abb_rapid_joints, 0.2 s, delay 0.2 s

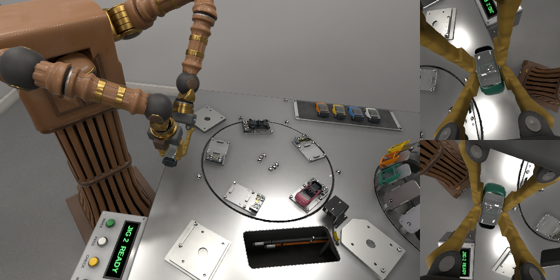R joints 108 -17 50 52 -33 -66 -77, 490 134 107, -13 18 -98, 80 59 0, 35. L joints 130 35 21 120 -121 -3 49, 471 159 89, 36 -50 -79, -81 -59 0, 41. Torso joints 420. Camera 1003 -131 726, -55 45 -70, 60 80 3
T_ROB_R: MoveAbsJ [108.2,-17.2,49.9,51.7,-32.9,-65.7,-77.4], vmax, fine, tool0;
T_ROB_R: g_MoveTo 34.8;
T_ROB_L: MoveAbsJ [130.3,34.9,21.4,119.6,-121.2,-3.2,49.0], vmax, fine, tool0;
T_ROB_L: g_MoveTo 41.4;
Set_torso [420.3];

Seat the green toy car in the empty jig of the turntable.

T_ROB_R: MoveAbsJ [107.8,-17.4,49.7,51.6,-33.1,-65.3,-77.3], vmax, fine, tool0;
T_ROB_R: g_MoveTo 29.0;
T_ROB_L: g_MoveTo 19.7;
